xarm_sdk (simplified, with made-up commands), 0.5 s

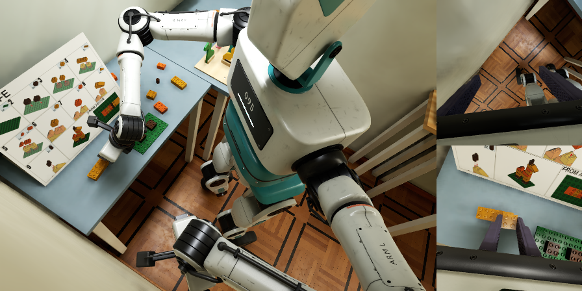R 502 -156 74, 34 -28 -90, -64 -76 -1, 30. L 355 261 235, 0 0 -100, 0 -100 0, 128. Base. Camera 412 307 927, -29 -40 -87, -93 33 16
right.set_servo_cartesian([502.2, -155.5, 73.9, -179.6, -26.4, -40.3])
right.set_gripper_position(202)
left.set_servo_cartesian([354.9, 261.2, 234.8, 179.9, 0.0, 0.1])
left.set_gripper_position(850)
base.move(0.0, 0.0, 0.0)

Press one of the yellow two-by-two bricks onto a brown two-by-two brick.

right.set_servo_cartesian([399.6, -207.4, 78.1, -180.0, -26.1, -49.5])
right.set_gripper_position(136)
left.set_servo_cartesian([355.0, 260.9, 234.7, 180.0, 0.0, 0.1])
base.move(-0.1, 0.0, 0.0)
